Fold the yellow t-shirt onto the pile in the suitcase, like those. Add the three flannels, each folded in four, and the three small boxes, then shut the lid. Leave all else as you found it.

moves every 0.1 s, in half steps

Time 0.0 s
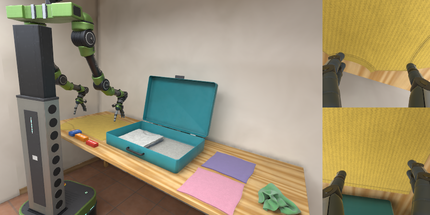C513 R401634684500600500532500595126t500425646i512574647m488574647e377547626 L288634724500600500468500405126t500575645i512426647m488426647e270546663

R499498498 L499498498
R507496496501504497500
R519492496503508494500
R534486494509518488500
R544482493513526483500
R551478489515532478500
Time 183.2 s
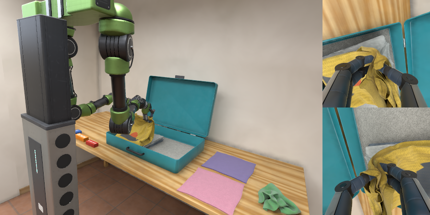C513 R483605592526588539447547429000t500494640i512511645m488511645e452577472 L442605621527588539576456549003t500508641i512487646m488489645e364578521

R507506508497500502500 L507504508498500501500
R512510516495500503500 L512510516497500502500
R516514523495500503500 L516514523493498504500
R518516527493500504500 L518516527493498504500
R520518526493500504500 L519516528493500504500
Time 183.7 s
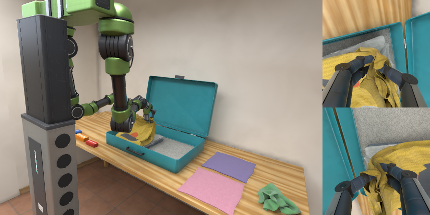C513 R485608595525590536446544428000t500494640i512511645m488511645e453576477 L444608624525590536576459550003t500507641i512487646m488489645e367578526

R516514523 L516514523493500504500
R513510518497498502500 L513512518
hold
R505502504498500501500
hold
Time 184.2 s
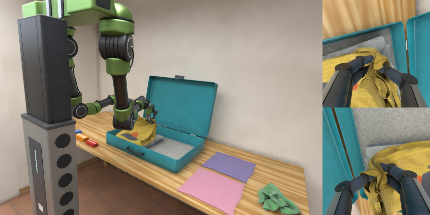C513 R488610599523591534446541426000t500494640i512511645m488511645e454574482 L447610628523591534577462551003t500507641i512487646m488488645e370577530

hold
hold
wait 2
R500506496e501506502 L499504498e502506503
R500520496e501520502 L499518498e502520503
R500540496e500538500 L499538498e502536503
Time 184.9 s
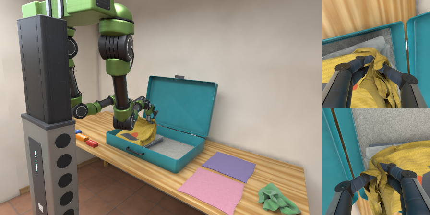C513 R488611599523591534446541427000t500494640i512511645m488511645e454575482 L447611628523591534577462551003t500507641i512487646m488488645e370578530

R499556498e501550502 L501556497e502550503
R499564498e501556502 L501564497e501556502
R499562498e501558502 L501562497e501558502
R499550498e501558502 L499550498e502558503
Re501544502 L499532498e502544503
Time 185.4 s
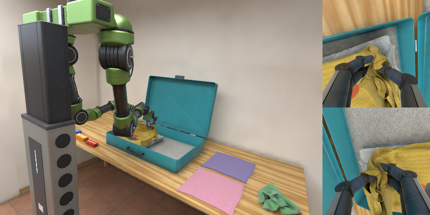C513 R488623599523591534446541427000t500494640i512511645m488511645e454585482 L447623628523591534577462551003t500507641i512487646m488488645e370588530

hold
hold
hold
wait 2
R502500499
R504504502498500501500 L502502503499500503500
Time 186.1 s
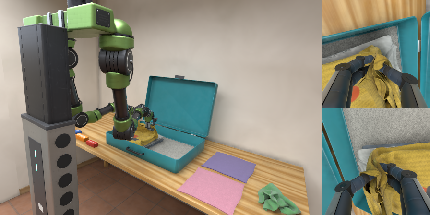C513 R488625599523591534446541427000t500494640i512511645m488511645e454589482 L447625628523591534577462551003t500507641i512487646m488488645e370592530

R508508507495500503500 L505506509496500505500
R513512514492500507500 L511512515492500507500
R517516518491500508500 L513516518488500507500
R518518522489500509500 L514518520486500508500
R519520521486500508500 L513518522486498508500
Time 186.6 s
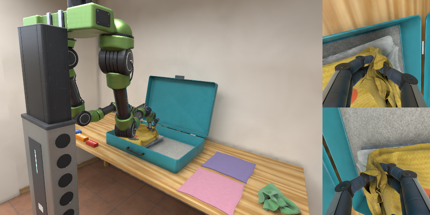C513 R490627602519594529444535425000t500494640i512511645m488511645e456587487 L448627631520594529578467553003t500507641i512487646m488488645e374590535

R519520521486498508500 L514520524489498509500
R519520521488498507500 L514522524489498509500
R518522522490500506500 L516522523491500508500
R517522520492500507500 L515522521491500508500
R517524520491500505500 L513522522490500506500
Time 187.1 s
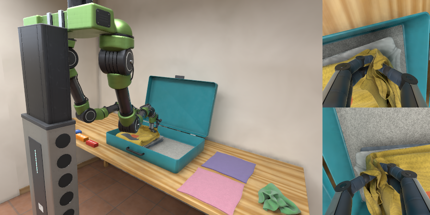C513 R494632607514597521443526422000t500494640i512512645m488511645e459583496 L451632635514597522580476556003t500507641i512486646m488488645e379587543

R517522520492500507500 L513522522491500505500
R517522520491500505500 L513522522491500505500
R516522519491500505500 L514522520491500505500
R515520517493500504500 L512520516
R512516512 L510516513495500503500
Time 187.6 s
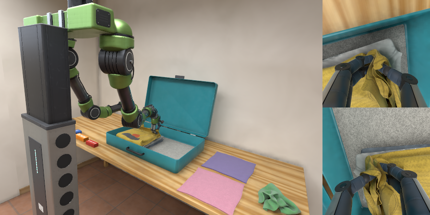C513 R497637611511598516442519421000t500494640i512512645m488511645e462578504 L454637640510598516580482557003t500507641i512486646m488488645e384584550

R507510508498500504500 L505512509
hold
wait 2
L499498498
hold
hold
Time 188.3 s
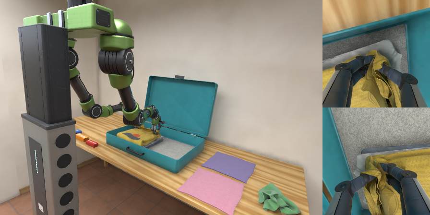C513 R498638612509599514442517420000t500494640i512512645m488511645e463576506 L455638641510598514581484557003t500507641i512486646m488488645e385583552

hold
R501500497
R503500498
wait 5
L500500500
R501500502t500518490i500480490m500481491 L501500502t500481489i500522489m500520490
R502500503t500516492i500482491m500483492 L504500502t500484492i500520491m500518492
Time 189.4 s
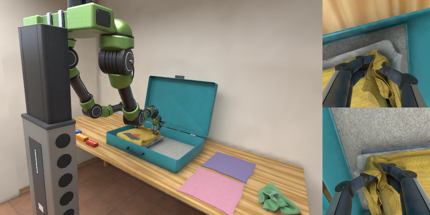C513 R498639612509599514442517420000t500494640i512512645m488511645e463576506 L455638641510598514581484557003t500507641i512486646m488488645e385582552

R505502504t500513494i500484493m500485493 L505502504t500485492i500519491m500517492
R505502504t500508498i500489496m500490496 L505502504t500490496i500515494m500513495
R506502506t500505499i500491497m500492497 L504502507t500502502i500504498m500502499
R506502506t500502500i500494497m500495498 L504502507t500510504i500497500m500496500
R506502506t500494503i500501500m500501500 L505502509t500512504i500495500m500493501
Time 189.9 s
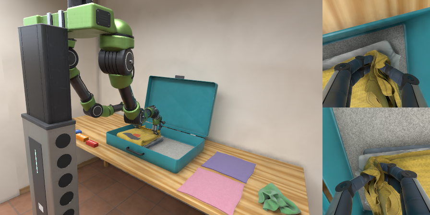C513 R499639614509599514442517421003t500492642i512512646m488512646e464575508 L456639643510598514580484557012t500515644i512485646m488486646e386582554

R506502506t500487504i500507501m500507501 L506502506t500512503i500493501m500491501
R507500508502500499500i500506501 L506500506t500509501
R507500508t500486502i500509501m500510501 L507500508503500501500t500505500i500495500m500495500
R505500509t500495500i500504500m500504500 L507500508m500495500
R506500510502500499500t500494500i500508500m500506500 L508500509t500502500i500496500m500494500
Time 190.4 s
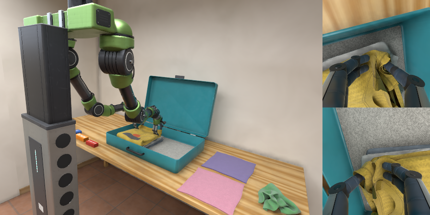C513 R501640616510598515442518421028t500476646i512521647m488521646e464573510 L457640645509598515581484557031t500525646i512477647m488477646e388580555

R509500511503500498500t500498500 L509500511503500498500t500502500i500496500m500494500
R511500515t500497500i500507500m500504500 L511498515m500495500
R512500516505500497500m500503500 L513500518504500495500m500496500
R515498521505500497500 L515498521505500497500m500498500
R518500522506500494500 L516498523507500496500
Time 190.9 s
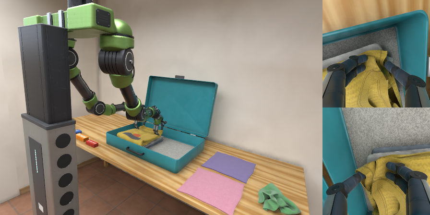C513 R503640619511598517442520421038t500473646i512529647m488527647e465571513 L460640648511598517580481557038t500527646i512474647m488470646e389578558

R519496524506500494500 L517496525507500496500m500501500
R519494524507500496500i500499499 L517496525507500496500m500502500
R515486521507500496500i500498499m500499500 L516486523507500496500m500503500
R512476516 L512478516505500497500m500503500
R506464506i500498500 L506464506m500503500
